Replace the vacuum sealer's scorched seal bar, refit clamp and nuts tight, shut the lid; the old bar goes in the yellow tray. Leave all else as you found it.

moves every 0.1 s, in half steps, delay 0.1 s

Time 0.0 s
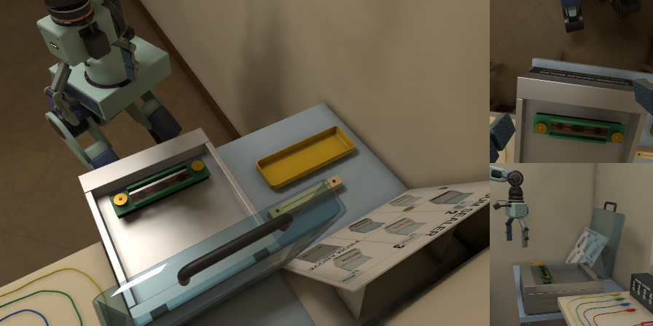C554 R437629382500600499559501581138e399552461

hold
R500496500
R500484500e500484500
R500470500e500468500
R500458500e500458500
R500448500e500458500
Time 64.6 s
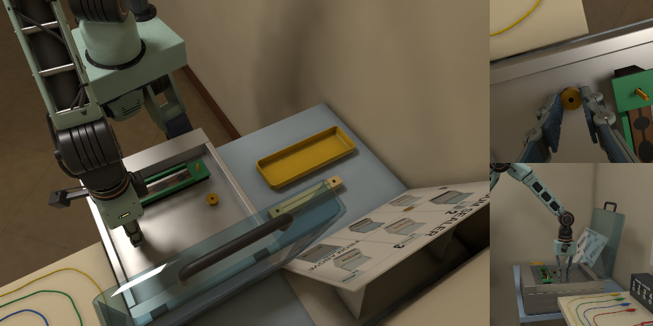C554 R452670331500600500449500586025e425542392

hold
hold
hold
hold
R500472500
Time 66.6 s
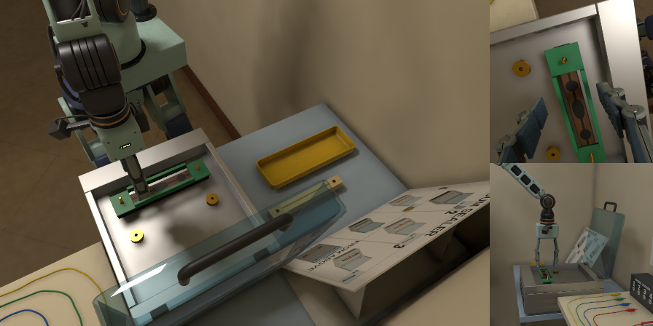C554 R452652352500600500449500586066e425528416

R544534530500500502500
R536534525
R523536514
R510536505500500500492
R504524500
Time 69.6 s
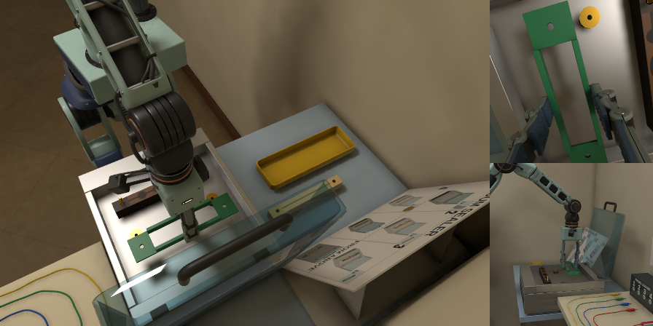C554 R478659331499600501449499586049e435542393

R504556496
R500548500
R498534500
R498518500
R500508502500500500513
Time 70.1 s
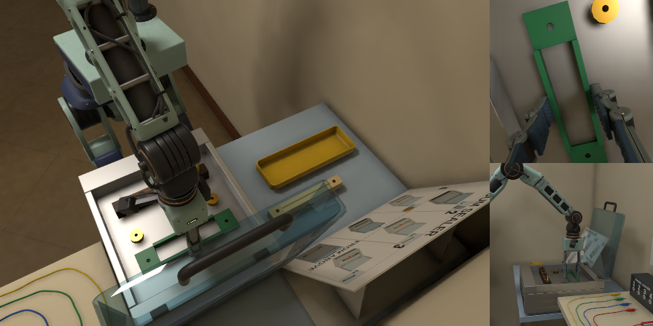C554 R479671330500600500448500586049e438548386

hold
R500500500
hold
hold
hold
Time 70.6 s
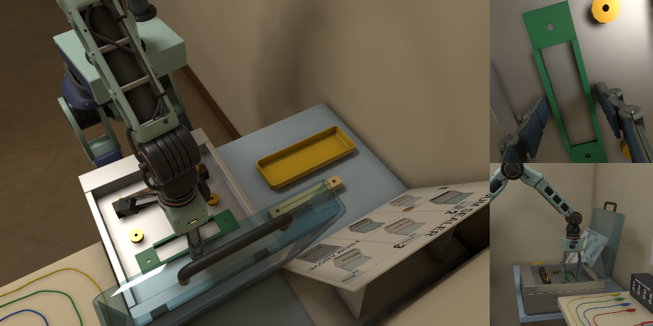C554 R479672330500600500448500586062e438548386

R500472500
R500444500500500500482
R496434504
R489442509
R476458520
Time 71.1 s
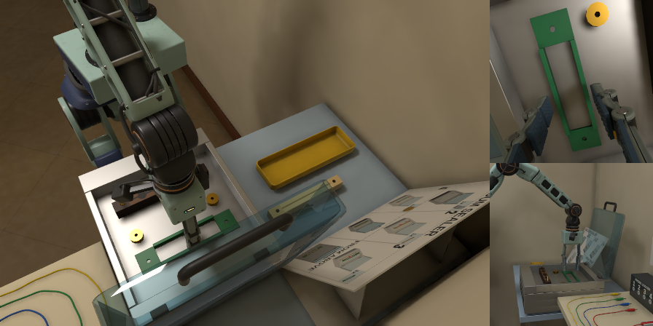C554 R478661330500600500449500586046e436544390

R461472533
R440484549
R425488562
R418488566
R423490562
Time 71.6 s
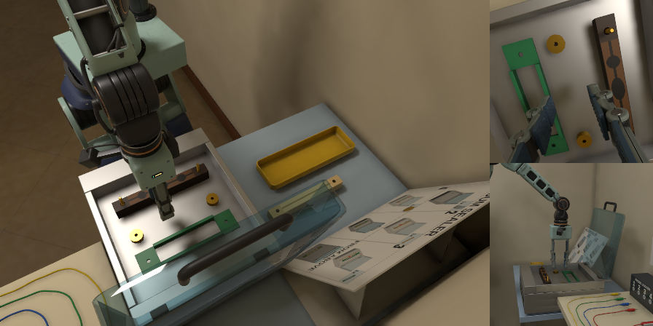C554 R464654343500600500449500586044e430534403

R442494549
R463496531
R483498515
R494498504
hold
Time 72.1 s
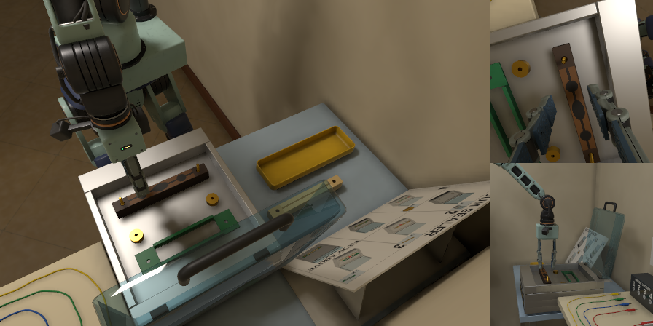C554 R452653353500600500449500586044e425528416

R500500500
R502504502
R515514509
R531528519
R538536523
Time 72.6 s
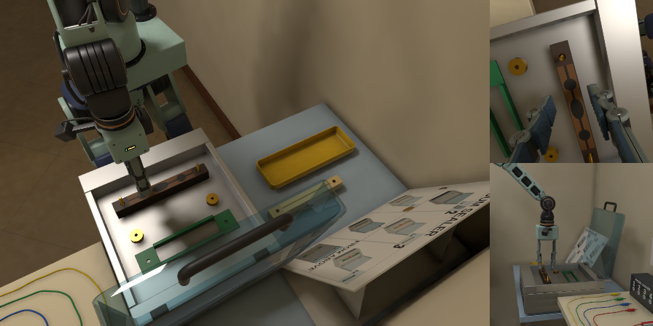C554 R454655354500600500449500586044e426529415

R536536525
R527538518
R517540511e504512472
R508538503
R502534500500500500491
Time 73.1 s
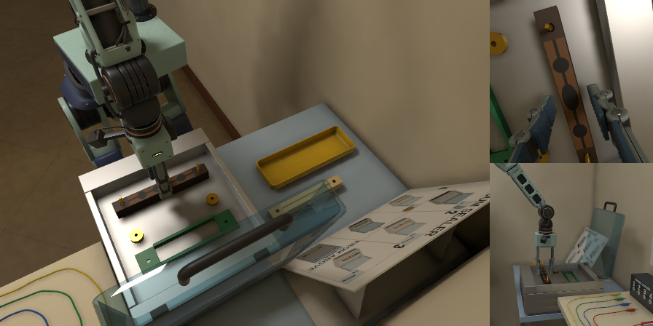C554 R462666358500600500448499586044e429531409

R500524500
R500510500500500500460
R498502500498500500465
hold
R500500500500500500500
